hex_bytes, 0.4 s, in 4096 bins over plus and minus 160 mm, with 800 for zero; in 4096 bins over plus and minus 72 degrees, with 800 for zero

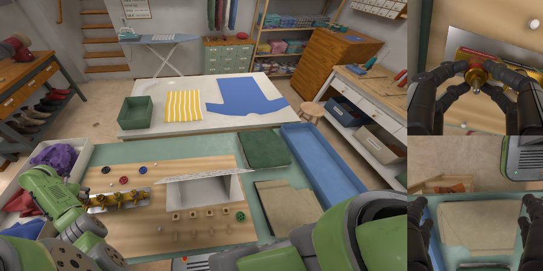R 486 664 47, 0 100 0, -99 0 -10, 126, tips 18 -74 147, 18 74 147, -18 74 147, -18 -74 147. L -595 760 230, 0 100 -1, 92 0 40, 19, tips 20 18 146, 18 -17 146, -18 -14 146, -18 15 146. Base. Camera 850, 0 76 65, 100 0 0

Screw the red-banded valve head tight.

8008008008008008000008008008008008008008008008008008008008088087FB80480A482BB07F985C8038007B380780077980E800881802800800800
